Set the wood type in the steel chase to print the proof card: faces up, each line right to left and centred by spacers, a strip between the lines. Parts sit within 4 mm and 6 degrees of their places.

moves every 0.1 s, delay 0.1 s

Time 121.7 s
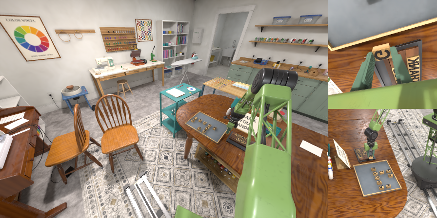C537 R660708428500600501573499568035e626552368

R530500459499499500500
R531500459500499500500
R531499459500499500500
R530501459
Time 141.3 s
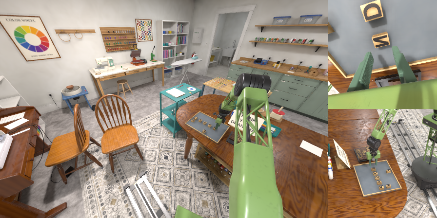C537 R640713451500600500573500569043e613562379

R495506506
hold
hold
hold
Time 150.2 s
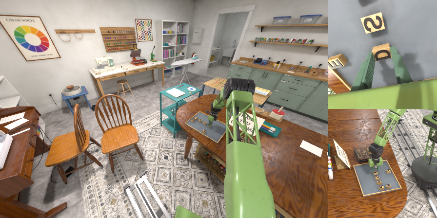C537 R628716463500600500573500568035e604570386

R521481472
R528487463
R531491459500499501500
R531496458
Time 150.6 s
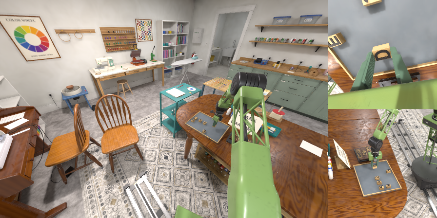C537 R636708453500600501572499569035e609559379

R531498457
R532500457
R532500458499499499500
R532501457
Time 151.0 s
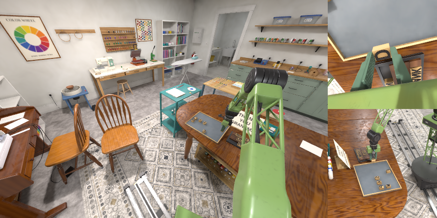C537 R650707434500600501572500570035e620552370

R531502457
R530503460500499500500
R527506464
R521509472
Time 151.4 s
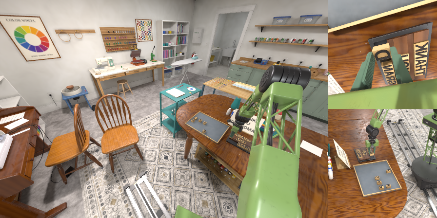C537 R663708416500600501571499571035e631548361

R514512481
R507511490
hold
hold
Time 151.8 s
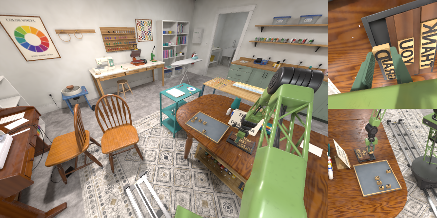C537 R670712407500600500571500571035e637549358

hold
hold
R500506500
R501511500500499500500
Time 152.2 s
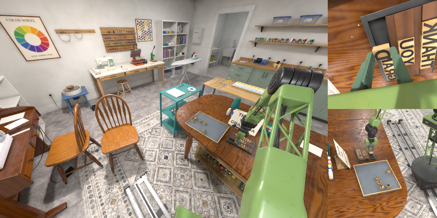C537 R670713407500600500571500571035e638549358

R502511501
R503507502
R502507502
R501509500
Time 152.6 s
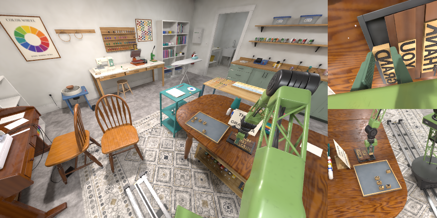C537 R671716408500600500570500571035e639552360

R501506499
R502503498500500500510
R501502499500500500505
hold
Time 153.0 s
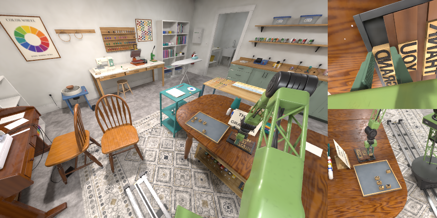C537 R671719407500600500570500571035e640555361

hold
R500499500
R500494500
R499488501
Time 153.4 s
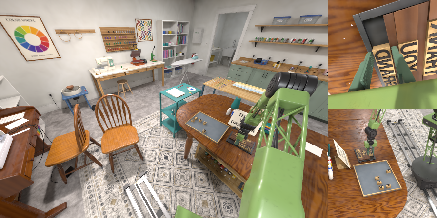C537 R671719407500600500570500571040e640555361

R495485504
R489486509500501500503
R479489519
R471492527500501500500
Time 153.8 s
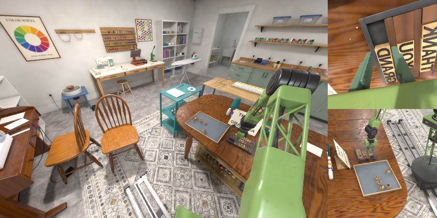C537 R669714409500600500570500571043e637551360

R465495533
R462496535500501500500
R461498535
R461500535
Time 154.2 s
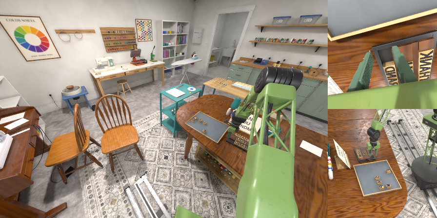C537 R655711422500600500571500570043e625551366

R461501535500501500500
R461500535
R462500535
R462500535501501501500
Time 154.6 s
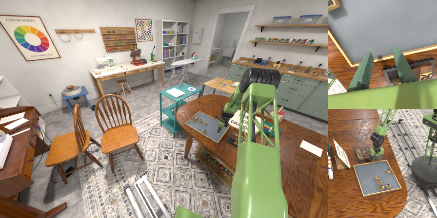C537 R638711437501600500572500569043e613554374

R461500535
R461500535500501500500
R461500535500501500500
R461500535
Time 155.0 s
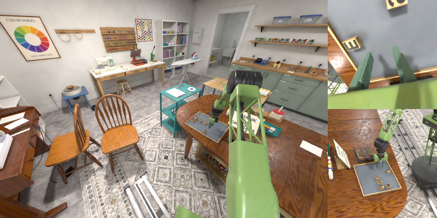C537 R622711453500600500573500568043e601559382

R462500535501501500500
R462501535
R461501535500501500500
R461501535
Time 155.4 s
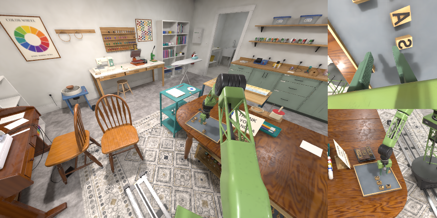C537 R605711468500600500574500567043e589565388

R465504532
R471506527501501500500
R480508519
R487508512
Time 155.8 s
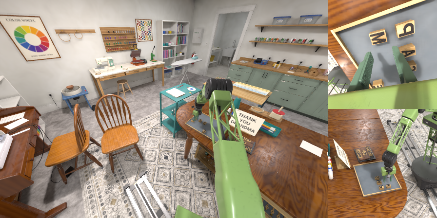C537 R590712481501600500575500567043e578574394

R494505505
hold
R500500500
hold
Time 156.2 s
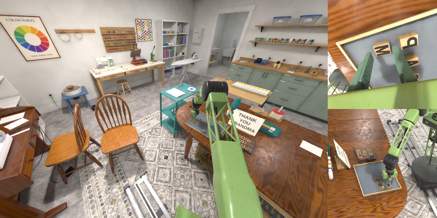C537 R587714484501600500575499566043e576578396

R500501500
R500506500
R500511500
R500512500
R500507500
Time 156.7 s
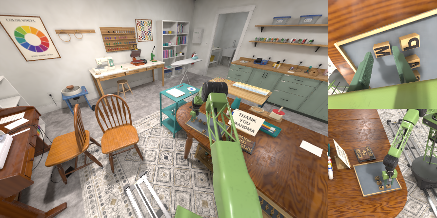C537 R587717484500600500575499566043e576579396

R500504500
hold
hold
R500499500500500500479
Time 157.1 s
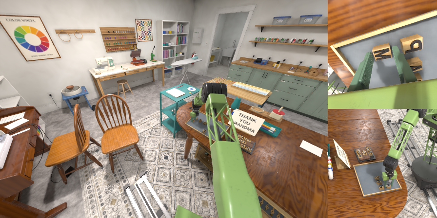C537 R587719484500600501575499566043e576581397

hold
R500500500
hold
R500499500
